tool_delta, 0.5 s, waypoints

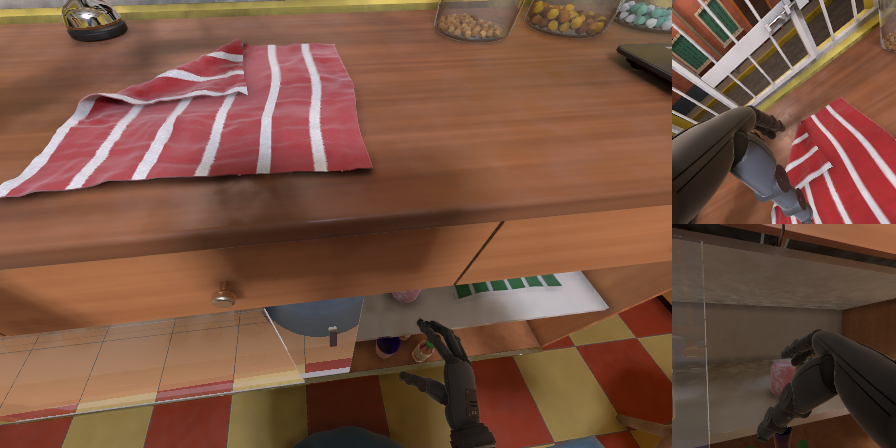R 159 571 134, -47 58 66, 40 -53 75, 92, tips 17 -8 123, 29 101 125, 6 101 125, -17 101 121. L -137 10 302, 0 100 0, 19 0 -98, 96, tips 17 13 122, 29 -106 123, 6 -107 125, -18 -107 121. Camera 1077, 0 78 62, 100 0 0

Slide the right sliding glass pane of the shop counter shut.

R521467503503499459501t500500500i500500500m500500500r500500500 L500500500
